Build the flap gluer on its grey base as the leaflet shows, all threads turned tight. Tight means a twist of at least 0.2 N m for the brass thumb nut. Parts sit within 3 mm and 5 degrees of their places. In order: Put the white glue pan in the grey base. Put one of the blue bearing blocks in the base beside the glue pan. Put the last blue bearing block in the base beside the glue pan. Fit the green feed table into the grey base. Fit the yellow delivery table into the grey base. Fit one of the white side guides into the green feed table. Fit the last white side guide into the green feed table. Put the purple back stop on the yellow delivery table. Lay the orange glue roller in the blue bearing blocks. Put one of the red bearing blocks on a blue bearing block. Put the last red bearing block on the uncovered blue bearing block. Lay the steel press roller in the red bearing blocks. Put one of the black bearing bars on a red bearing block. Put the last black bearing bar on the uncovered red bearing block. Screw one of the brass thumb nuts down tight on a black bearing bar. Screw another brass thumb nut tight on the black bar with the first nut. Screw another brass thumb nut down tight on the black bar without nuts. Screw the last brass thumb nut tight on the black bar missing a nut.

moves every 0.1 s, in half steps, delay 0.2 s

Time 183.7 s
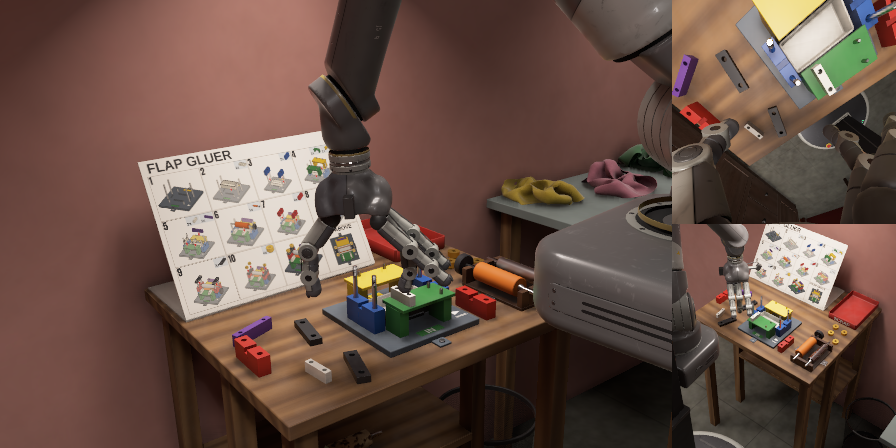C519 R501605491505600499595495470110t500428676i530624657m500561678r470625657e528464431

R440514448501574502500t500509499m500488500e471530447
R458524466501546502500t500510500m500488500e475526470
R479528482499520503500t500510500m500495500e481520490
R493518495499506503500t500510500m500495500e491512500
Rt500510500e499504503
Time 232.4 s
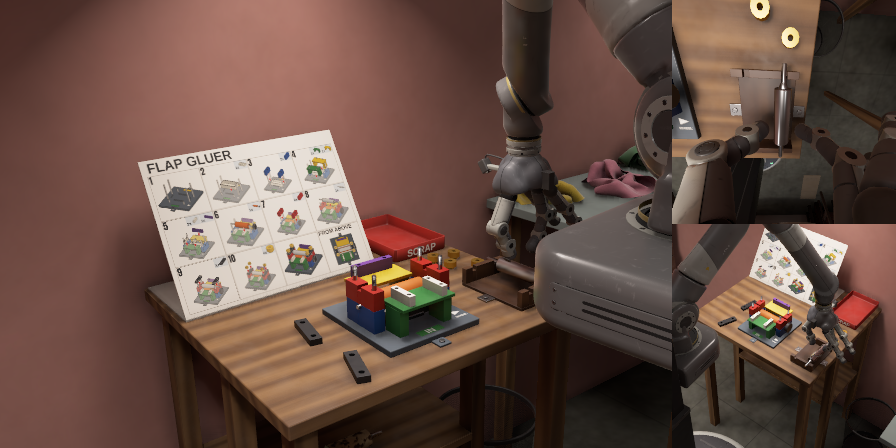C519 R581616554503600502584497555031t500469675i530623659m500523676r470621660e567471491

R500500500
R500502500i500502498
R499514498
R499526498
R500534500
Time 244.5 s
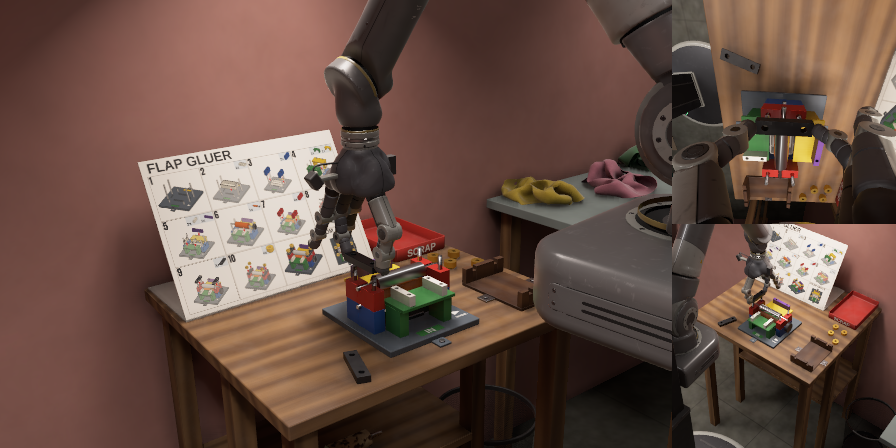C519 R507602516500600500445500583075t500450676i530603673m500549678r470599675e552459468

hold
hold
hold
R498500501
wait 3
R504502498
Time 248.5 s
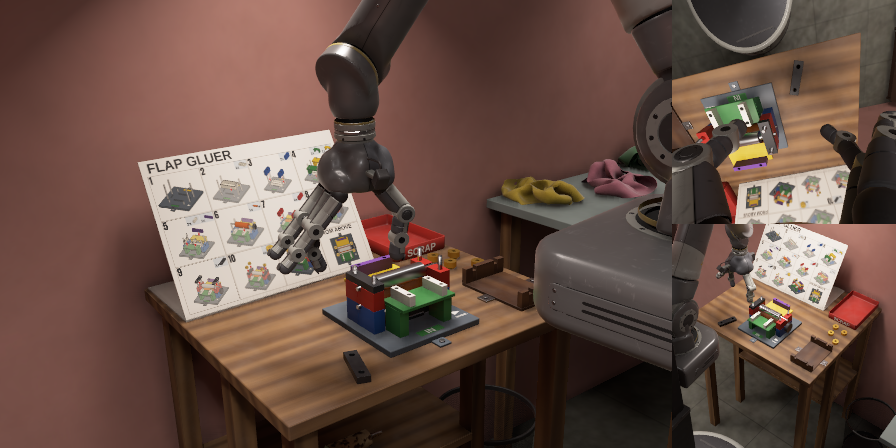C519 R504596496500600500413500451102t500437676i530623659m500562678r470621660e562454466

R496542463500400500500
R496548468498400501500
R496560475498406501500
R497570481500416500500
R498564488501448502500
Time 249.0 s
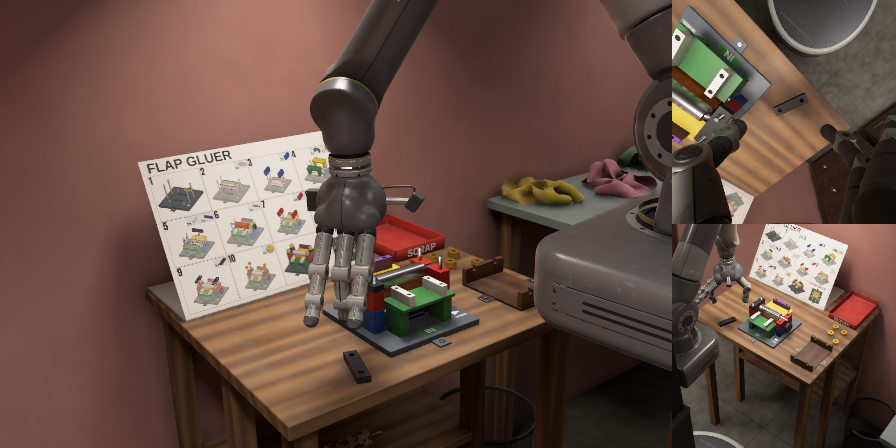C519 R502610485500600500501500400102t500437676i530625657m500562678r470621660e558461475

R499548494501482502500
R502524499
hold
R500500500
hold
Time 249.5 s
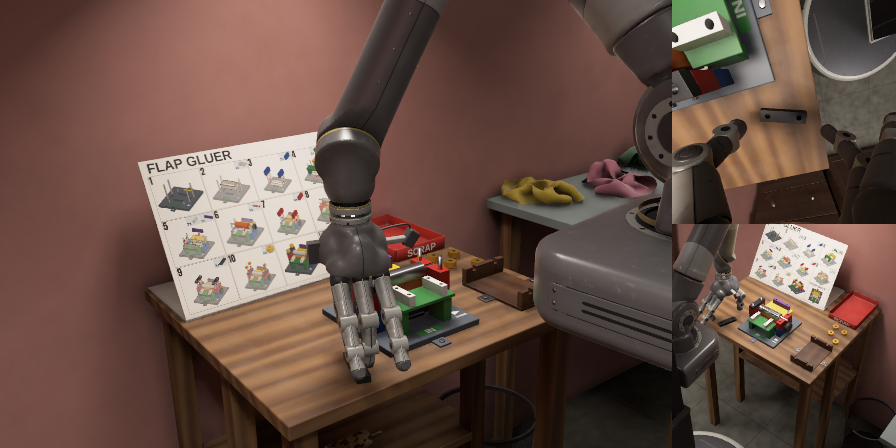C519 R502621484500600500525500403102t500437676i530625657m500562678r470621660e552467479

Rt500504500m500496500r500503497
R501508502m500495500
R501516502t500501500m500499500
R500526500500502500500t500503500i500497502m500495500r500502498
R500530500t500501500i500499500m500499500r500504496
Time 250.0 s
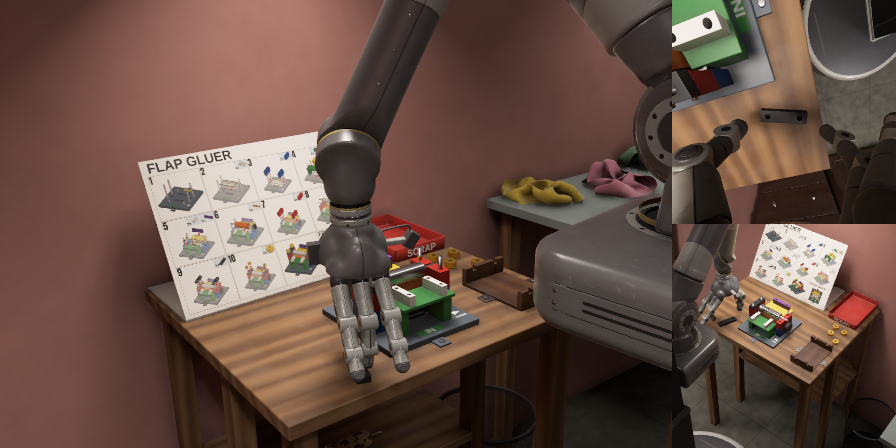C519 R502622484500600500524500403096t500439676i530625657m500558678r470621661e551468480

R499528498i500501500m500496500r500504496
R502524499t500505500i500497503m500492500r500502498
R500518500t500501500i500501500m500498500r500505496
R500512500i500501499m500503500
R500508500i500502498r500505496
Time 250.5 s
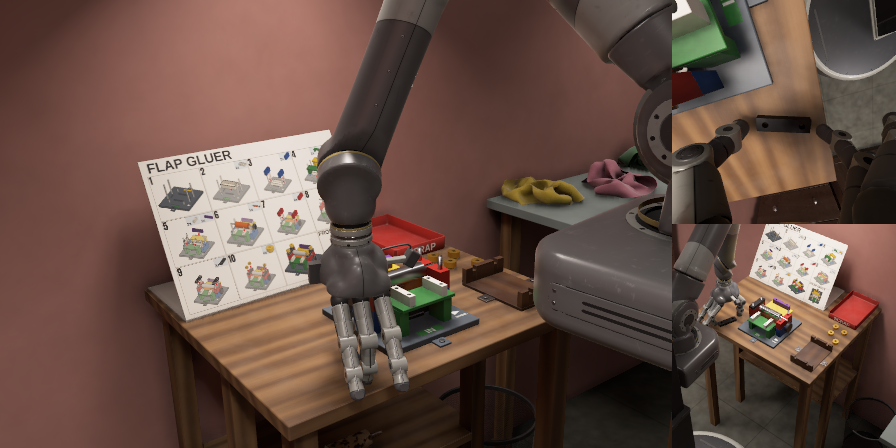C519 R502630483500600500524500403087t500442676i530622659m500552678r470619662e546473481

Rr500504496
Rm500503500r500502498
R500500500500500500500
Rm500504500
Ri500503497
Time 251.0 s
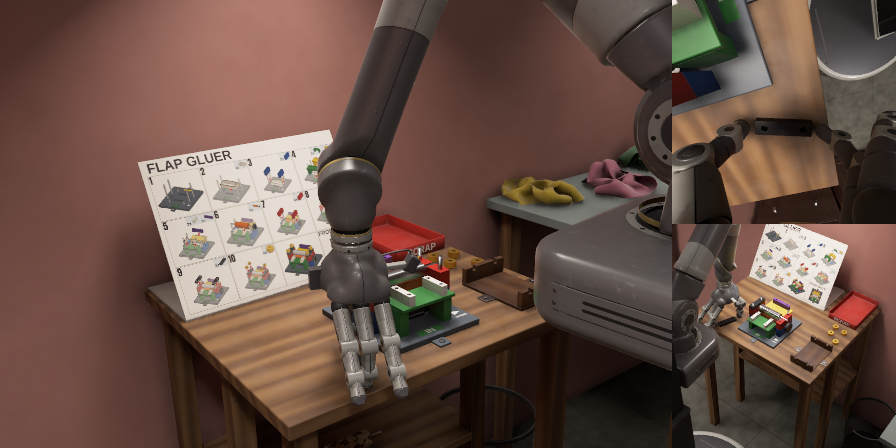C519 R502631484500600500524500403090t500441676i530621660m500555678r470624657e546473482

Rt500504500i500504496m500497500
Rt500505500i500504496m500495500
Rt500504500
Rt500504500m500495500
Rt500504500m500495500
Rt500504500m500495500
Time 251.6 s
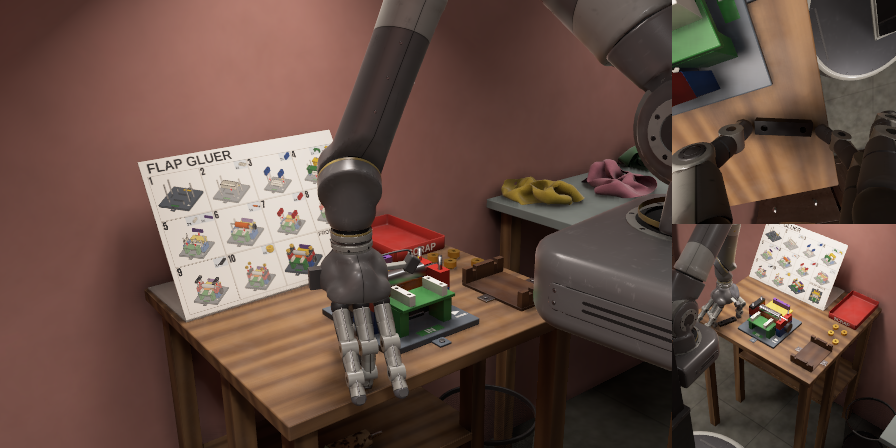C519 R502631484500600500524500403084t500446676i530620661m500553678r470624657e546473481

Rt500505500m500495500
Rt500505500m500495500
Rt500501500m500497500
Rt500504499i500502498m500492499r500496503
Rt500507499i500498502m500487499r500493506
Ri500494504r500492506
R500498500t500509500i500493505m500487499r500492506
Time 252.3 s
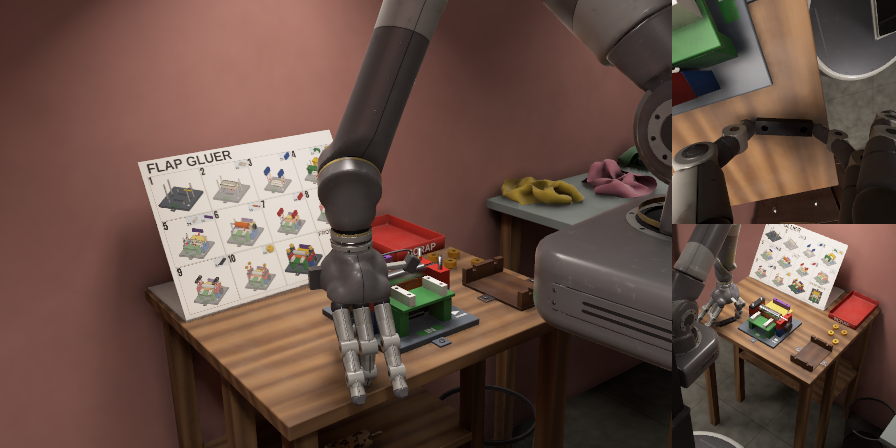C519 R502631484500600500524500403076t500449676i530619662m500548678r470622659e546473481

R500484500i500493505r500492506
R500466500t500509499i500492505r500492505
R502442499i500492505r500492505
R503424501500504500500i500493504m500487499r500492505
R509408513500524500500i500493504r500492505
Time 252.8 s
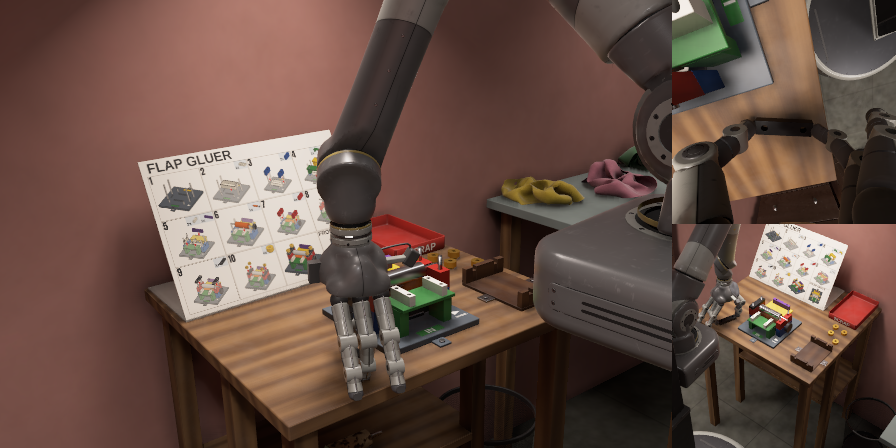C519 R502625484500600500524500403075t500450676i530608670m500548678r470609668e551468480

R517404527499546498500r500492505
R527422540497572499500i500496502r500492504
R531446549498592501500
R535462556500600500500i500497501m500486498
R538470557499602498500
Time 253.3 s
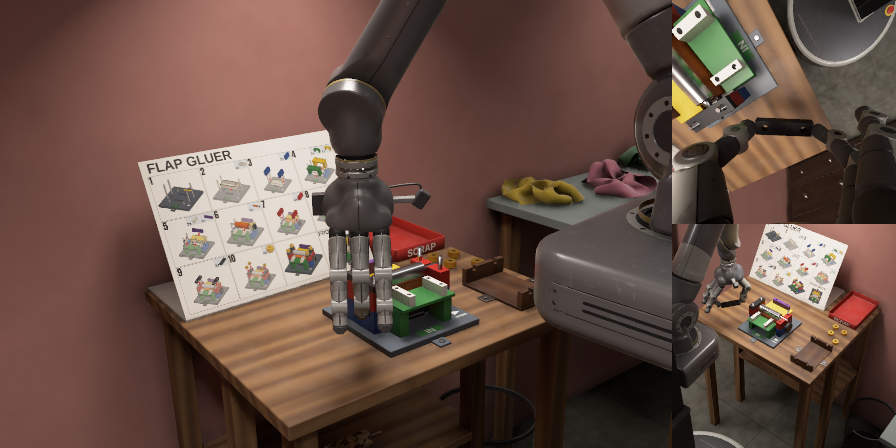C519 R506603490500600500480500402075t500450676i530599675m500548678r470598675e566455471

R539476559499600498500i500497501r500498501
R539482559500600500500
R539488559500600500500
R540488560500598500500
R541492562499598498500
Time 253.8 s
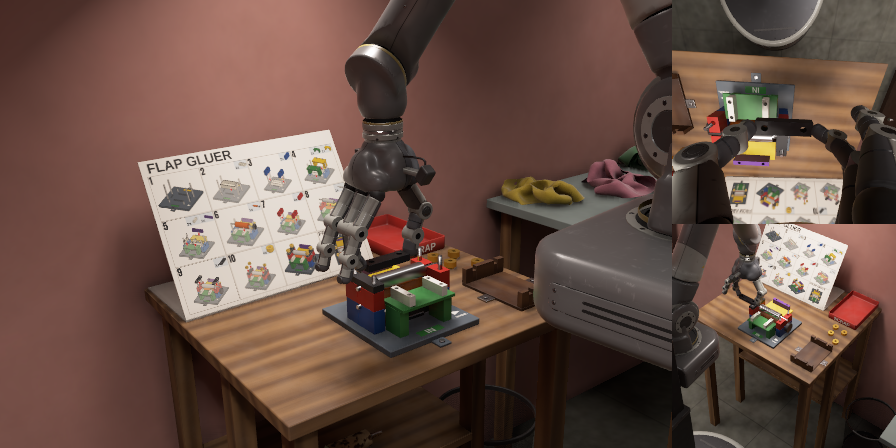C519 R517596506499600500407499462075t500450676i530596676m500548678r470595676e569452467

R540496560501598497500
R541502562502600499500
R541506562502596499500
R544514565500582500500
R541524562500562500500
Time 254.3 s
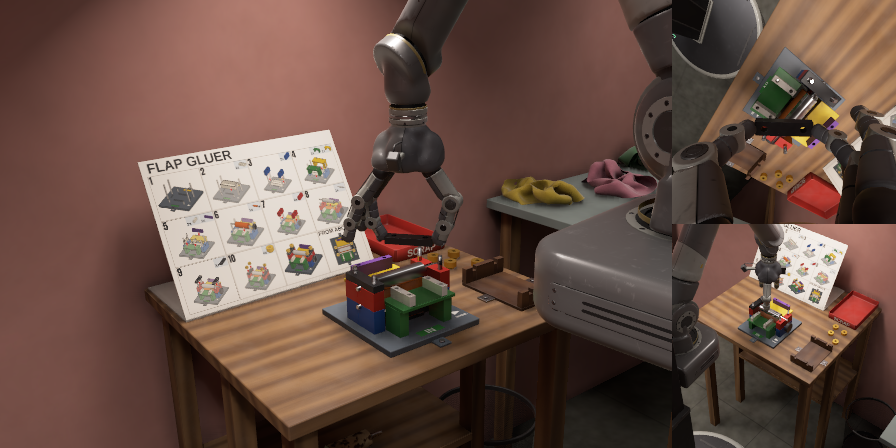C519 R528594524500600500417500555075t500450676i530595676m500548678r470594677e568454470

R527530542502536499500
R513530520502514499500
R503518505
hold
hold
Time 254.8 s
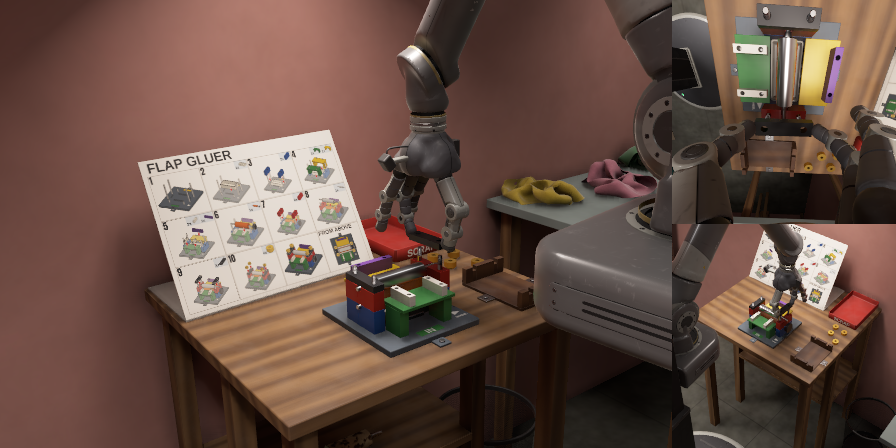C519 R536601535500600500446501584075t500450676i530595676m500548678r470594677e566459477

hold
R501504497501500502500
R501508497501502502500
R502512499500502500500
R500516500
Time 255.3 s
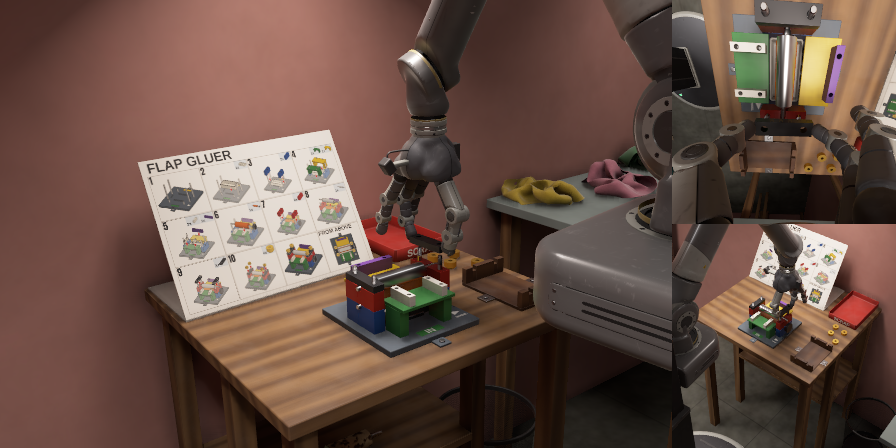C519 R536602535500600500446500584075t500450676i530595676m500548678r470594677e566459477

hold
R500502500
hold
hold
R500516500
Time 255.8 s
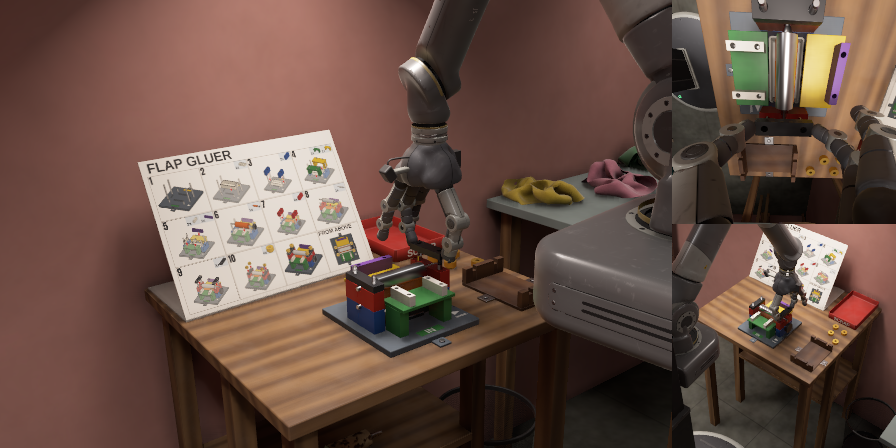C519 R536605535500600500446500584075t500450676i530595676m500548678r470594677e565460478

R500530500
R500526500
R501514502
hold
R500502500
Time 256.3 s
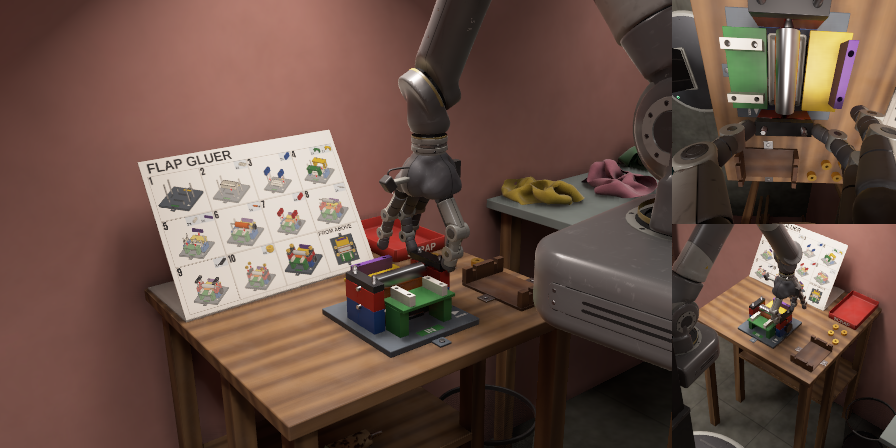C519 R536610535500600500446500584075t500450676i530595676m500548678r470594677e564463481

hold
hold
R500498500t500507500i500499500m500490499
Rt500502500i500499500m500497500
R500498500t500499500i500501500m500501500
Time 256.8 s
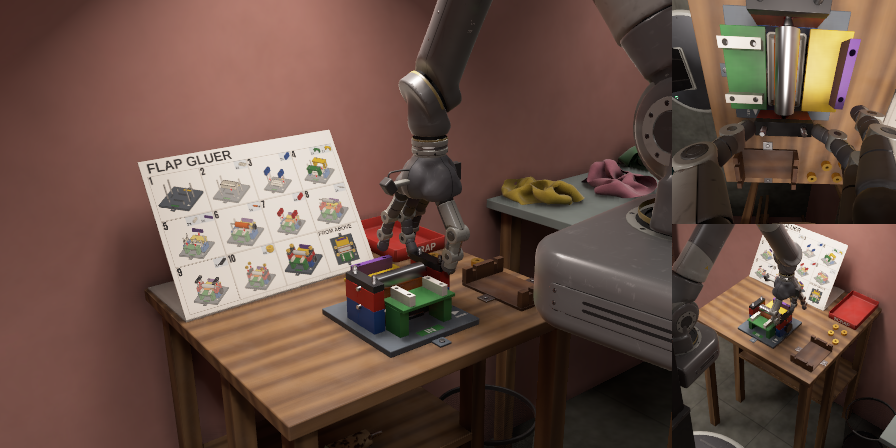C519 R536610535500600500446500584075t500449676i530595676m500548678r470594677e564462481

Rt500498500i500501500m500502500
Rt500497501m500503500
Rt500496501m500504500
R500498500t500488501i500514492m500512500r500515492
R500494500t500487500i500519489m500512500r500517491
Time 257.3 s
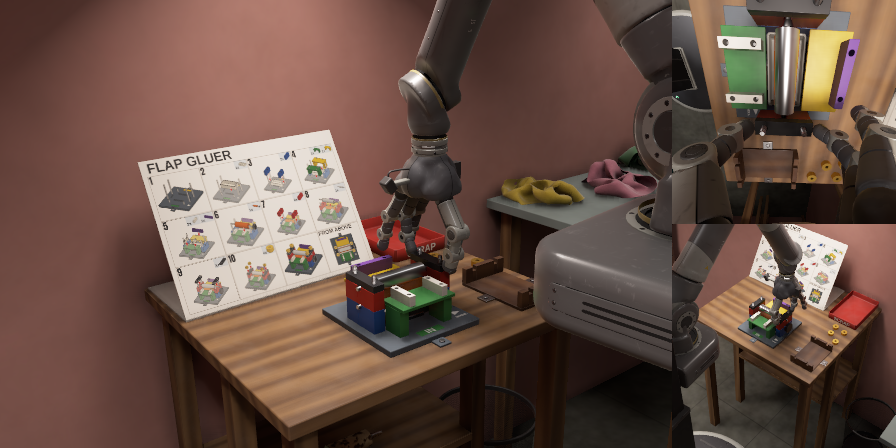C519 R536609535500600500446500584082t500446677i530596676m500551678r470594677e564462481

R500482500i500519488r500517490
R500470500t500495499i500516489r500515489
R500466500t500500499i500511492r500513490
R502470499t500501499i500506495r500510492
R500482500i500502498
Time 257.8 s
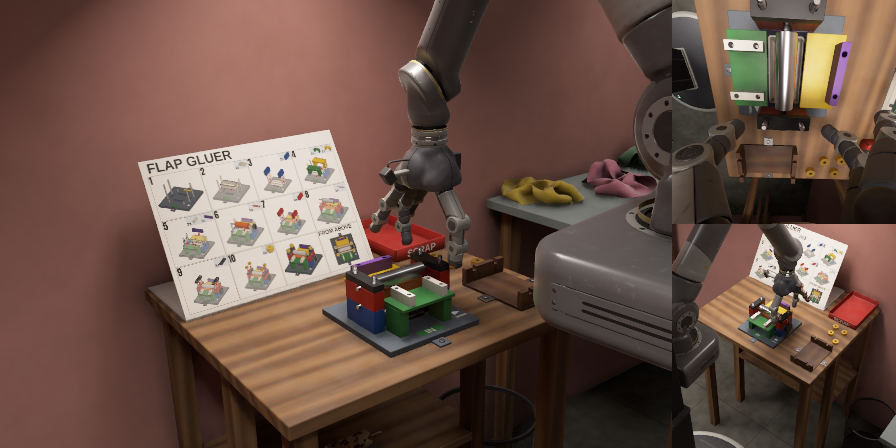C519 R536604535500600500446500584106t500434677i530622660m500563678r470619662e566460477

R500494500i500502498
hold
hold
hold
R507502517500496500500t500504500m500495500
R514506538500488500500t500511500m500488500
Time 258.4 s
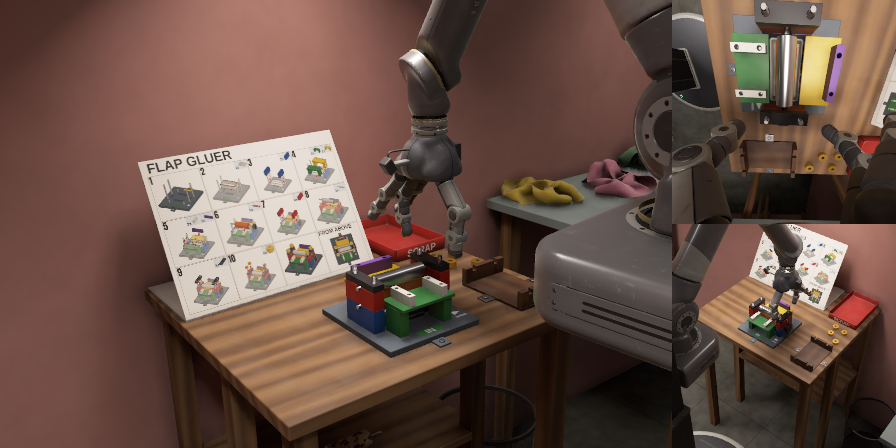C519 R536601535500600500446500584105t500435676i530625657m500563678r470625657e566458476

R521514564500462500500t500511500m500488500
R527516583500434500500t500509500m500488500
R532518587500418500500m500488500
R532520587500412500500t500505500m500488500
R531524586500410500500t500507500m500488500
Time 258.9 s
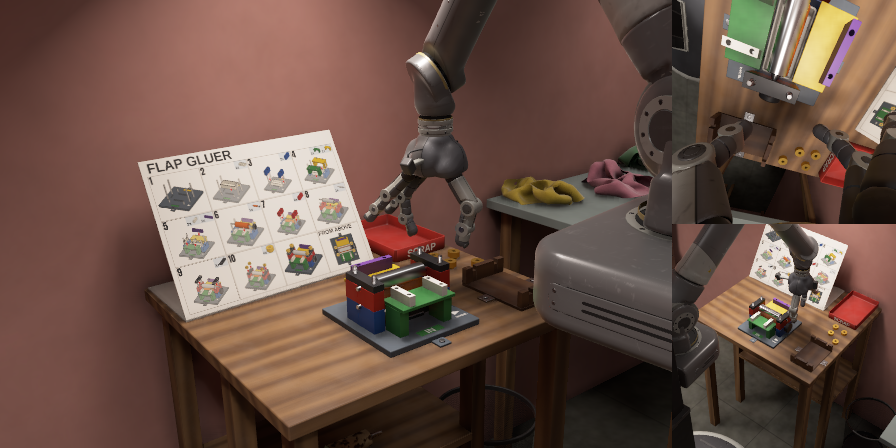C519 R542605553500600500414500551077t500446676i530625657m500547678r470625657e572467489

R529526587501410502500t500511500m500488500
R528534585501414502500t500512500m500490500
R531542581503418501500t500512500m500495500
R523544563503440501500t500512500m500497500
R513540536502470499500t500502499i500499501m500496499
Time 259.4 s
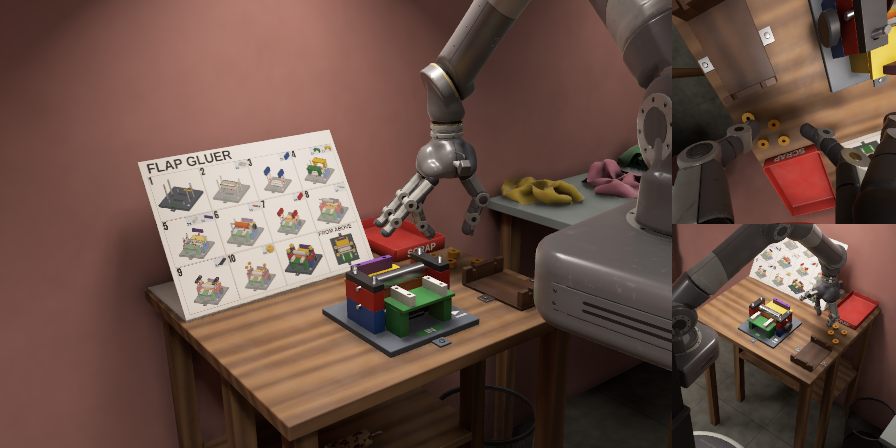C519 R551614576500600499405500470048t500459676i530625657m500531678r470625657e583484506

R505526513502490499500t500503499i500495504m500491498r500497502
R499510503t500501500i500500499m500499500r500500499
Rt500504500i500499500m500498500r500499500
Ri500503498m500504501r500503498
Rt500501500m500500501r500501499
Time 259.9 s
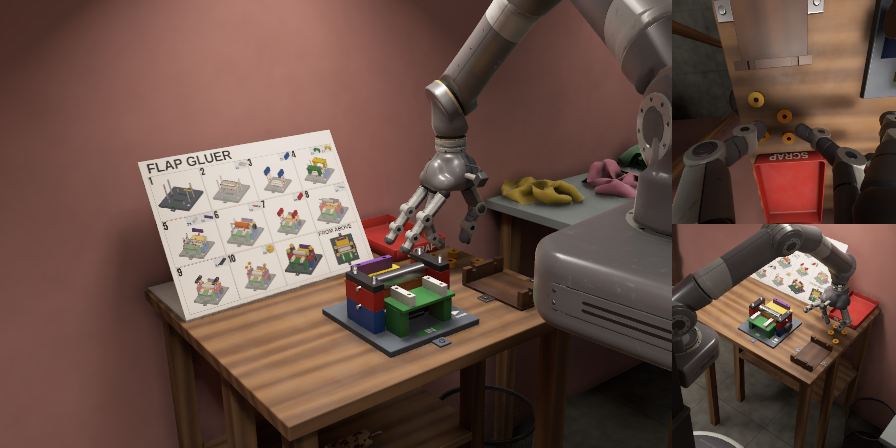C519 R552620581500600500410500457038t500465676i530623658m500526677r470623658e584491510

R499508498t500502501m500503501r500501500
R498524496t500502500i500499501m500497499r500498501
R498536496t500502500m500502500r500504497
R500540500
R500536500
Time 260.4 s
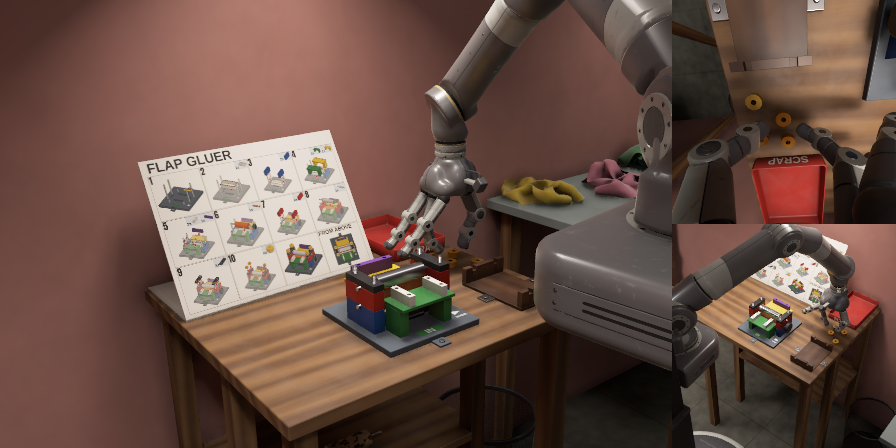C519 R552624581500600500410500457035t500468676i530624657m500527678r470621660e584493511

R500528500i500500499r500502498
R500516500
Ri500501499
Rr500502498
hold
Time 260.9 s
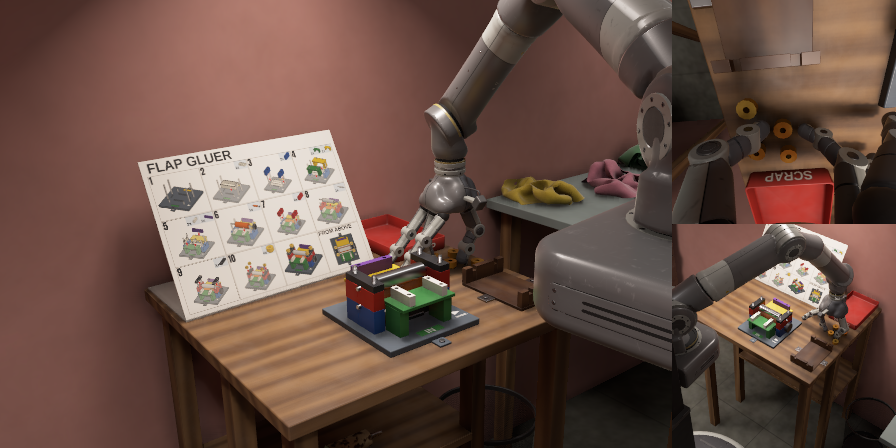C519 R552631581500600500410500457037t500468676i530625657m500529678r470623659e583497513

Rm500499500r500502498
Rt500505500m500495500
R500500500
Rt500505500m500495500
Rt500505500m500495500
Rt500505500m500495500
Rt500505500m500495500
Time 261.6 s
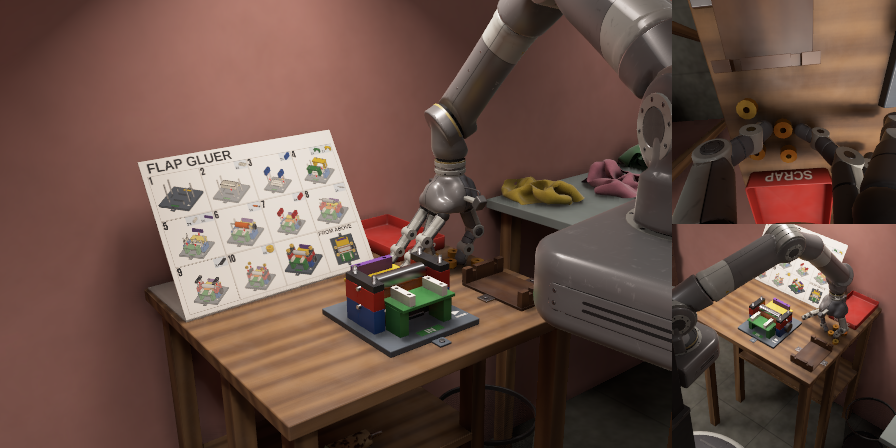C519 R552631581500600500410500457027t500473676i530625657m500524678r470622660e583497513

Rt500501500m500499500
Rt500504498i500497503m500492497r500501499
Rt500508497i500493506m500486495r500497502
Rt500511496i500493506m500482493r500494505
R500488500i500492506m500484493r500493506
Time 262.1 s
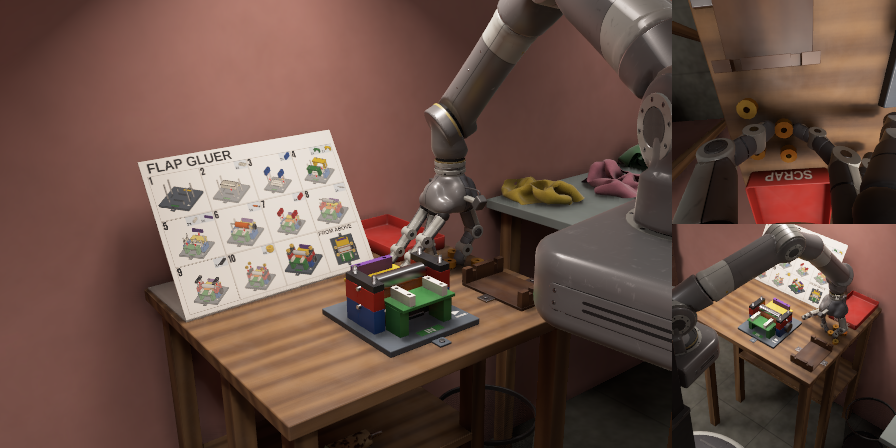C519 R552631581500600500410500457021t500476676i530623658m500520678r470621661e583497513

R500470500t500511496i500492506m500483493r500495504
R499446498i500492506m500484494r500495503
R497424495498496501500i500492505r500496503
R481410478500482500500i500492505
R460406451500464500500i500493504r500501499
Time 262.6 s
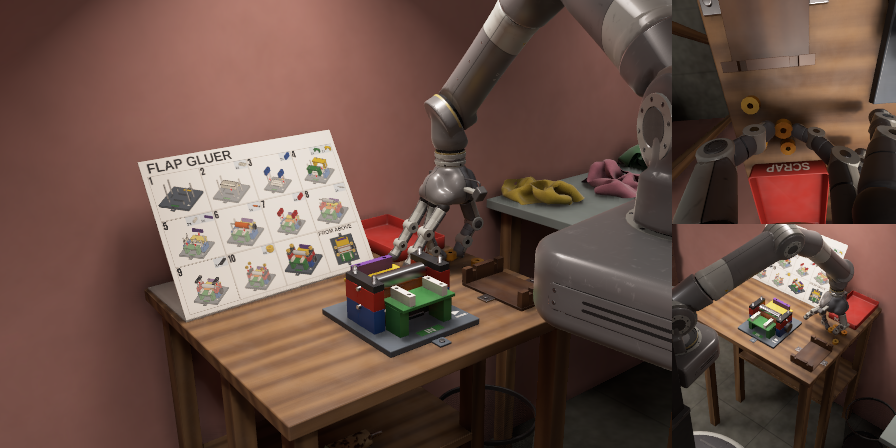C519 R552622581500600500410500456019t500477675i530611668m500519677r470608670e584490509

R440414428500446500500i500492504
R431430415497430499500
R425446409497422499500i500494503
R421456406500420500500i500494502
R421466402500420500500
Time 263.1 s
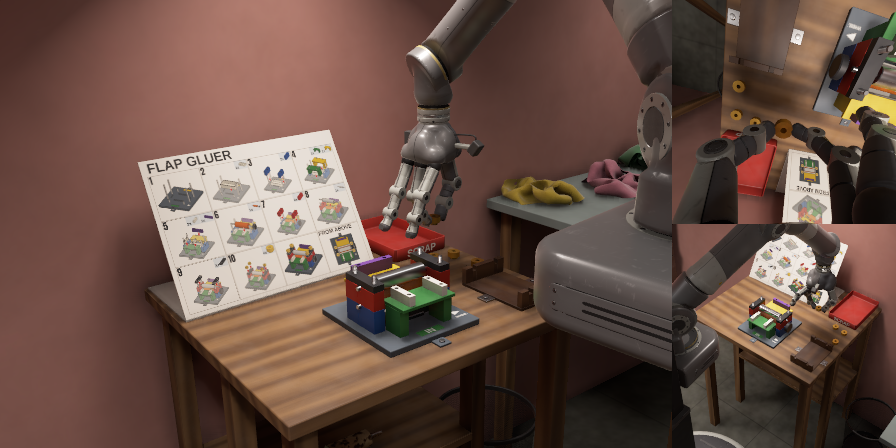C519 R536598561500600500447500415019t500477675i530599674m500519677r470603673e583472496

R419474401497422499500
R416486400497422499500
R415496398497424499500
R423510405498436501500
R436528421498456501500
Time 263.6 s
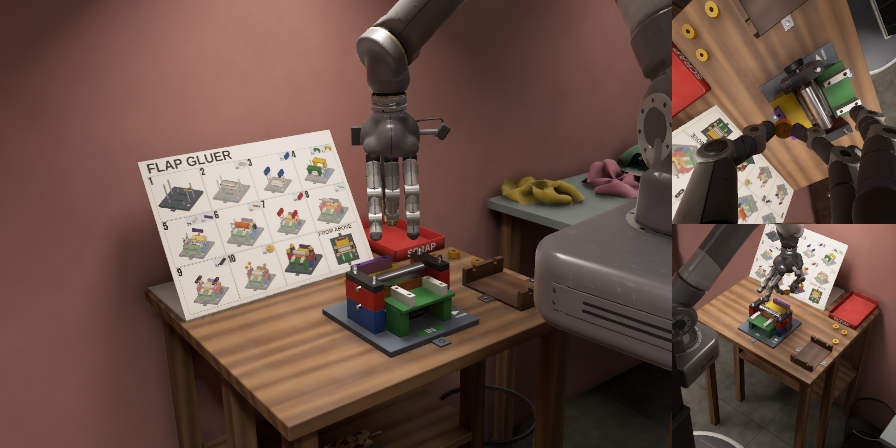C519 R516593536500600500513500401019t500477675i530594676m500519677r470603673e578464488

R457538446498476501500
R479540475
R493528492
R500512500
R502502499500500500500
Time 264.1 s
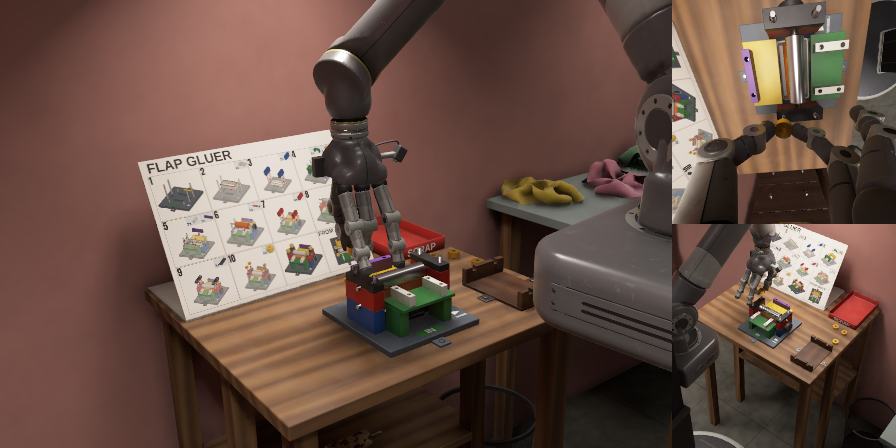C519 R503601521500600500542500409019t500477675i530594676m500519677r470603673e571468490

hold
hold
R501500502
hold
R502500504
hold
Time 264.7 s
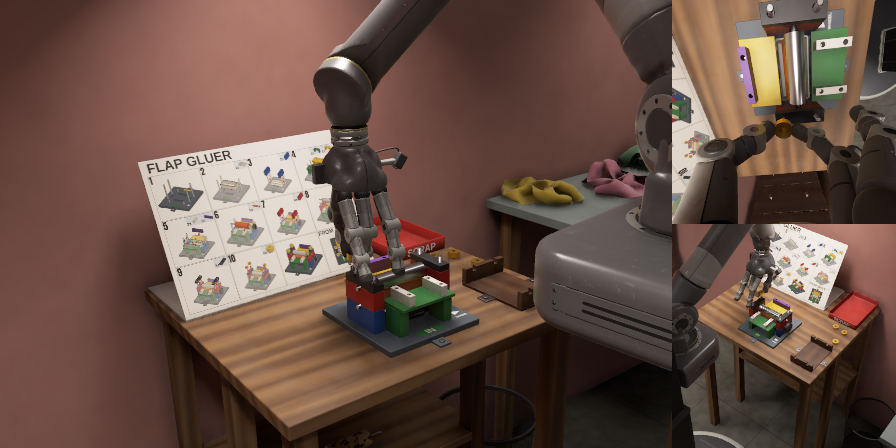C519 R503602521500600500541500409019t500477675i530594676m500519677r470603673e571468490

hold
hold
R499502498
R498506496
R498512496
R499516498
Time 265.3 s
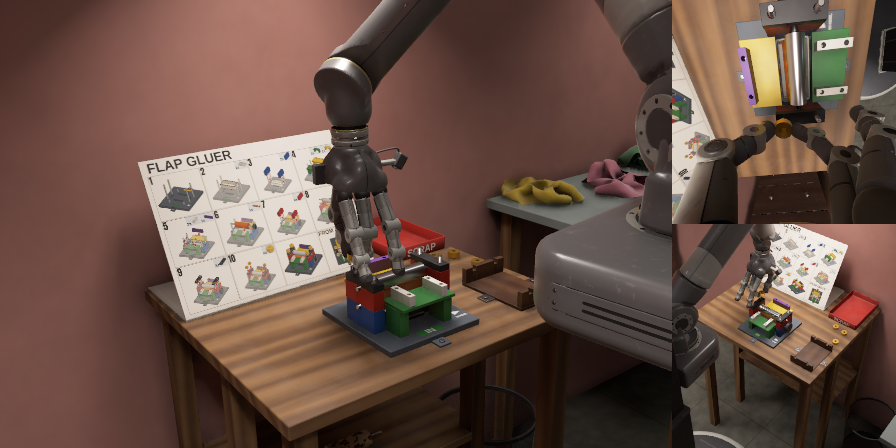C519 R503602521500600500541500409019t500477675i530594676m500519677r470603673e571468490

R500512500
hold
hold
hold
hold
hold
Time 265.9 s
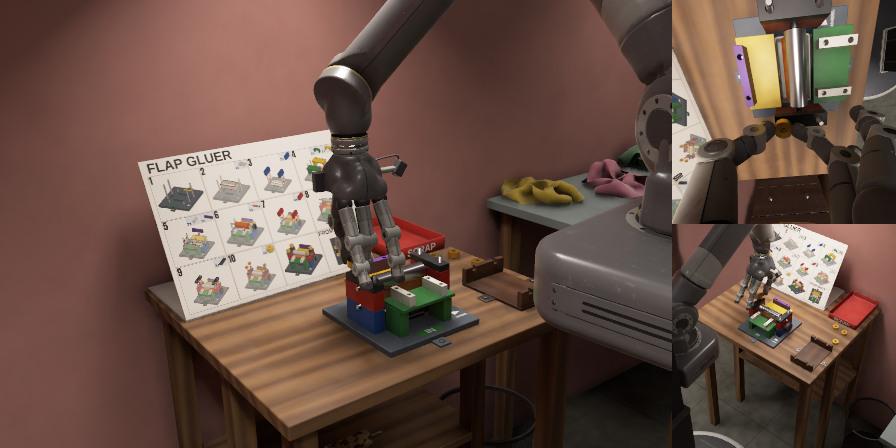C519 R503605521500600500541500409019t500477675i530594676m500519677r470603673e570469491

R499498498
hold
R499500498
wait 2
R500502500500506500500
R500504500500516500500
R501506502500532500500
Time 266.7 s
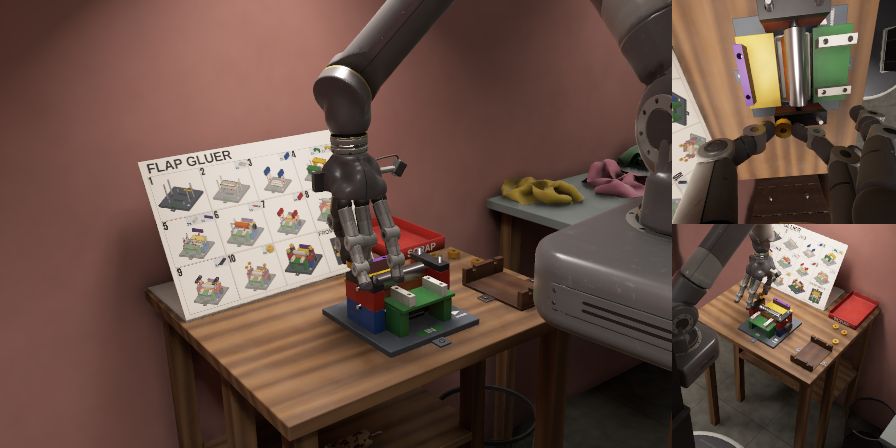C519 R503605521500600500541500409019t500477675i530594676m500519677r470603673e570469491

R501504502500548500500
R501502502500572500500
R501502502500594500500
R501502502502606499500
R503502501502610499500
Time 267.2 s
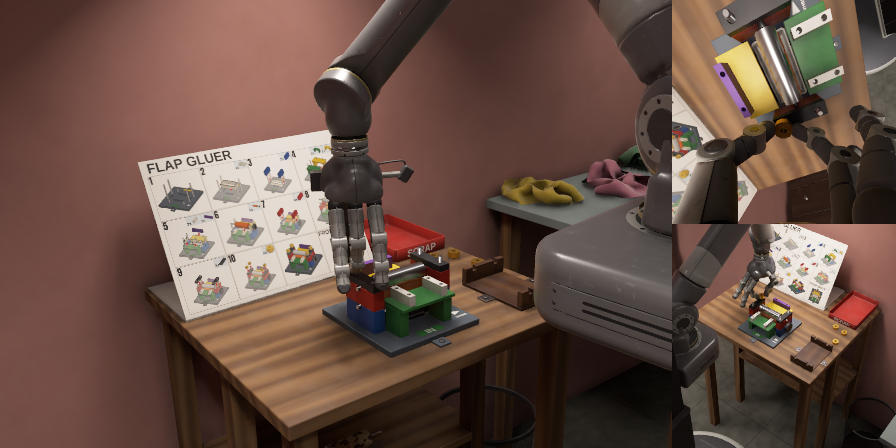C519 R503606521500600499493499400019t500477675i530594676m500519677r470603673e566468488

R503502501500610500500
R503502501500610500500
R503502501500610500500
R503502501500610500500
R502502499500610500500
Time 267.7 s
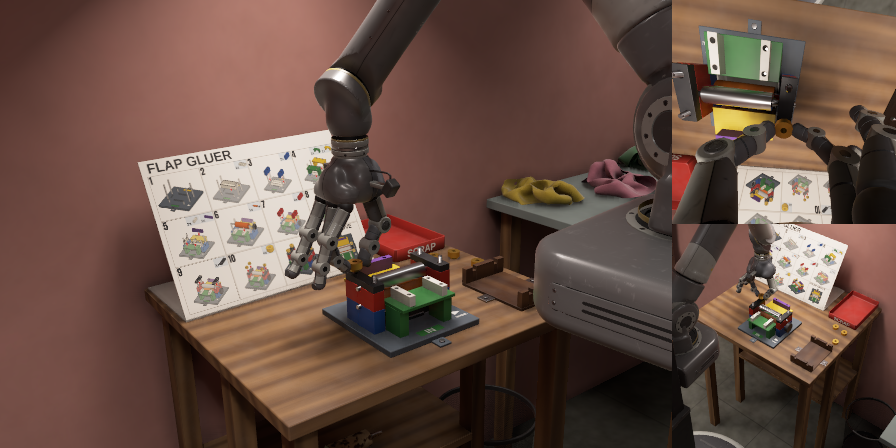C519 R503606521500600500410500457019t500477675i530594676m500519677r470603673e558465481

R502502499499610498500
R502502499499610498500
R499502498500610500500
R499502498500608500500
R499502498500608500500
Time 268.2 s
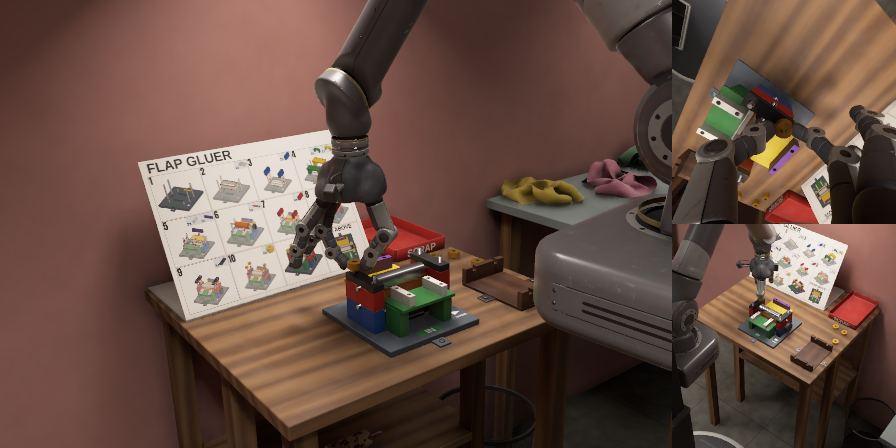C519 R503606521500600500419500559019t500477675i530594676m500519677r470603673e550464474

R499502498500610500500
R499500498500610500500
R497502499500608500500
R497502499500608500500
R497500499500610500500
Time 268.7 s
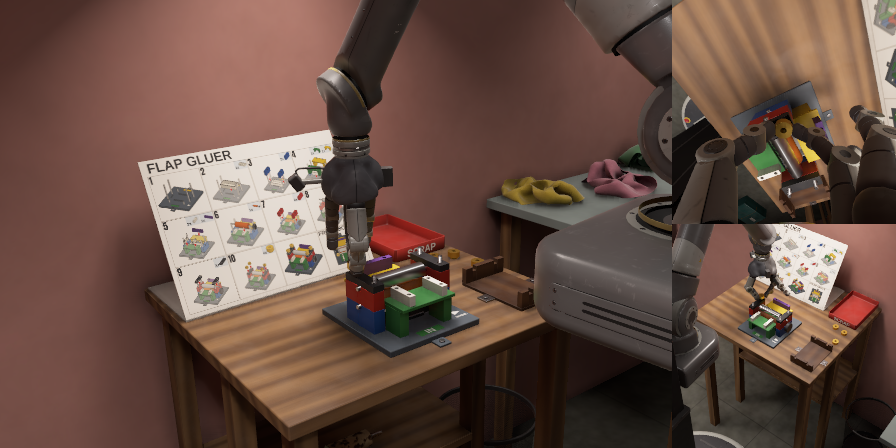C519 R503606521500600500513500599019t500477675i530594676m500519677r470603673e542465466

R497502499500610500500
R498502501500608500500
R498500501500610500500
R498500501500610500500
R498500501500608500500e469516472
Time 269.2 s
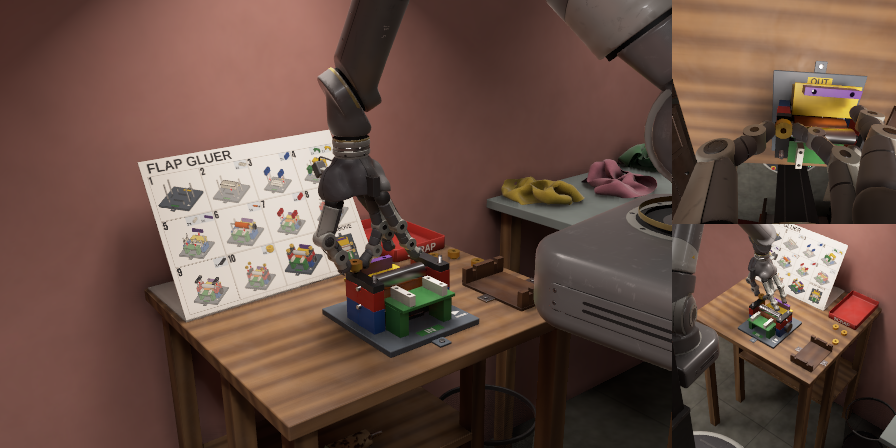C519 R503606521500600500593500537019t500477675i530594676m500519677r470603673e533467457

R499502503500608500500
R499500503500610500500
R499500503501610497500
R499502503501610497500
R499500503500610500500
